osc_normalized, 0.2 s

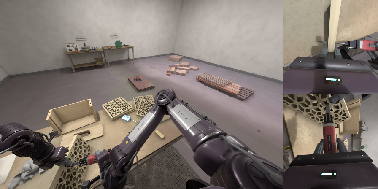R 440 52 168, 79 29 -54, 56 1 83, 43. L 489 206 160, -7 -21 -98, -34 -91 22, 18. Base. Camera 134 -38 730, 72 -39 -57, -48 -88 0

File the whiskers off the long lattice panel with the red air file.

[0.008, 0.000, 0.004, -0.013, -0.017, -0.011, 0.41, 0.000, -0.003, 0.006, 0.000, 0.000, 0.000, 1.00, 0.000, 0.000, 0.000]
